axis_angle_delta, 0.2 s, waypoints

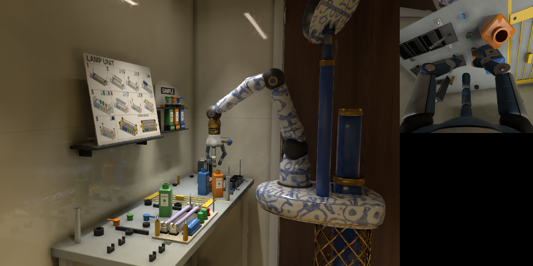R 440 32 148, 0 -9 -100, 75 65 -6, 29, tips 0 -22 147, 20 12 147, -20 11 146. Base. Camera -34 1514 430, 35 -93 -8, -94 -35 0

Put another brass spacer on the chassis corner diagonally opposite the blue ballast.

position: 4.3 -4.3 -1.7; rotation: -0.45 0.05 -0.89 3.5; gripper: 2.9; thumb: 0.0 0.0 0.0; index: 0.0 0.0 0.0; middle: 0.0 0.0 0.0
base: 0.0 0.0 0.0
